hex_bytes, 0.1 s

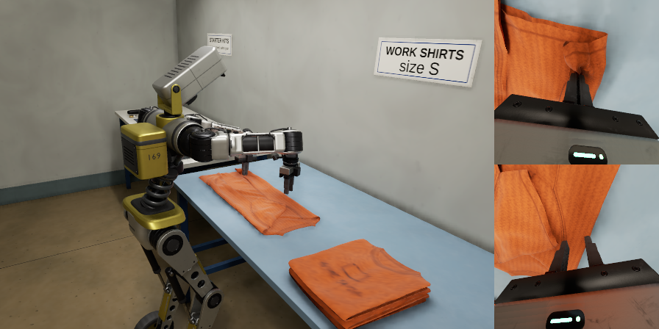R 199 652 1473, 0 100 0, 53 0 85, 30. L 3 704 1802, -4 100 -3, 86 5 51, 2. Base. Camera 724, 1 34 94, 100 -2 0

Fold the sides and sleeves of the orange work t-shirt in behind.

800800800800800800B968017FF7EE800800800FFF800800800
